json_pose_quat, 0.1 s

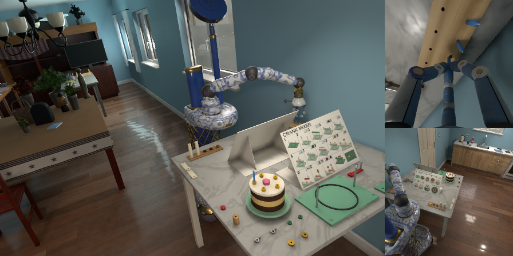R 450 487 79, 0 1 -100, 3 100 1, 3, tips 0 -9 146, 10 5 146, -8 4 146. Base. Camera 1691 -826 876, -85 33 -41, 43 89 -16
{"arm": {"position": [0.450, 0.487, 0.079], "rotation": [0.001, 0.014, 1.000, 0.003], "gripper": 0.003, "thumb": [0.000, -0.009, 0.146], "index": [0.010, 0.005, 0.146], "middle": [-0.008, 0.004, 0.146]}, "base": [0.000, 0.000, 0.000]}

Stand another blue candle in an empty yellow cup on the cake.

{"arm": {"position": [0.450, 0.454, 0.108], "rotation": [0.001, 0.023, 1.000, 0.003], "gripper": 0.000, "thumb": [0.000, 0.000, 0.141], "index": [-0.001, -0.001, 0.139], "middle": [0.003, -0.002, 0.140]}}
